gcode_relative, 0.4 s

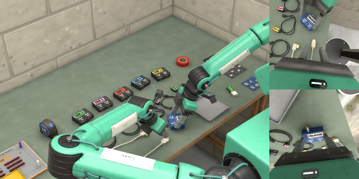R 568 -58 28, 20 35 -91, -88 48 -1, 69. L 513 65 74, 5 -50 -86, -99 -11 1, 38. Camera -372 839 1209, 63 -47 -62, -61 -79 -2

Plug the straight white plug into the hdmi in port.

T1 G91 G1 X0.0 Y0.0 Z0.0 A0.0 B0.0 C0.0 S59.4
T2 G91 G1 X1.8 Y-8.4 Z-23.1 A0.1 B-0.3 C0.9 S38.4
